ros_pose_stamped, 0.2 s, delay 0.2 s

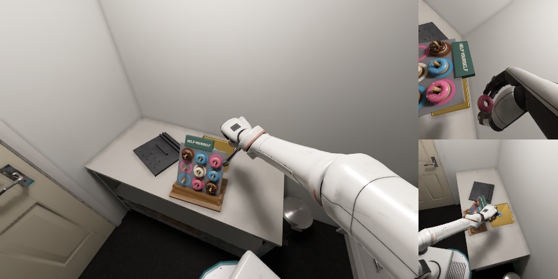R 474 479 315, 46 9 -88, 29 93 25, 49, tips 22 30 176, 34 100 178, 9 101 178, -14 57 89, -30 56 81. Base. Head 42 45. Camera 1 213 848, 53 48 -70, 67 -74 0
pose: {position: {x: 0.4744, y: 0.4793, z: 0.3146}, orientation: {x: 0.172, y: 0.954, z: 0.088, w: 0.227}}
gripper: {position: 0.0485}
thumb: {thumb_x: 0.0216, thumb_y: 0.0304, thumb_z: 0.1763}
index: {index_x: 0.0340, index_y: 0.0999, index_z: 0.1776}
middle: {middle_x: 0.0092, middle_y: 0.1006, middle_z: 0.1777}
ring: {ring_x: -0.0138, ring_y: 0.0574, ring_z: 0.0893}
little: {little_x: -0.0299, little_y: 0.0560, little_z: 0.0807}
base: {forward: 0.0000, left: 0.0000, turn_left: 0.000}
head: {pan: 0.738, tilt: 0.777}

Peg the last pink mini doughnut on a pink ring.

pose: {position: {x: 0.4022, y: 0.5054, z: 0.3558}, orientation: {x: 0.205, y: 0.916, z: 0.171, w: 0.299}}
gripper: {position: 0.0452}
thumb: {thumb_x: 0.0219, thumb_y: 0.0327, thumb_z: 0.1760}
index: {index_x: 0.0338, index_y: 0.0988, index_z: 0.1774}
middle: {middle_x: 0.0091, middle_y: 0.1004, middle_z: 0.1773}
ring: {ring_x: -0.0139, ring_y: 0.0575, ring_z: 0.0891}
little: {little_x: -0.0301, little_y: 0.0559, little_z: 0.0815}
base: {forward: 0.0001, left: 0.0000, turn_left: 0.000}
